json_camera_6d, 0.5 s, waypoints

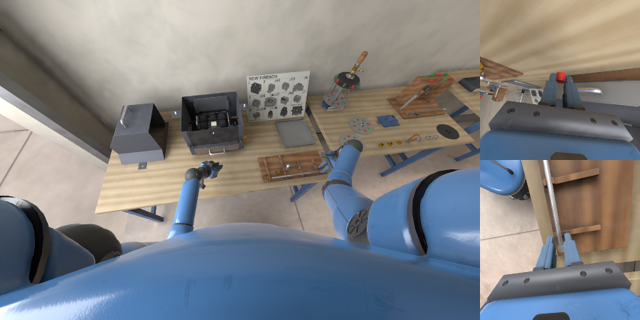R 481 51 935, -20 49 84, -15 -87 47, 20. L -123 35 930, 40 -17 90, -82 -51 27, 17. Base. Camera 905, 0 -48 -88
{"right": {"position": [0.481, 0.051, 0.935], "rotation": [-0.968, 0.029, -0.250, -0.149, -0.868, 0.473], "gripper": 0.020}, "left": {"position": [-0.123, 0.035, 0.930], "rotation": [-0.407, 0.845, 0.347, -0.819, -0.506, 0.271], "gripper": 0.017}, "base": [0.000, 0.000, 0.000]}

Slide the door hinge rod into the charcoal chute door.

{"right": {"position": [0.482, 0.064, 0.958], "rotation": [-0.967, 0.036, -0.253, -0.155, -0.868, 0.472], "gripper": 0.020}, "left": {"position": [-0.122, 0.034, 0.930], "rotation": [-0.407, 0.845, 0.347, -0.819, -0.506, 0.271], "gripper": 0.000}, "base": [0.001, 0.000, 0.000]}
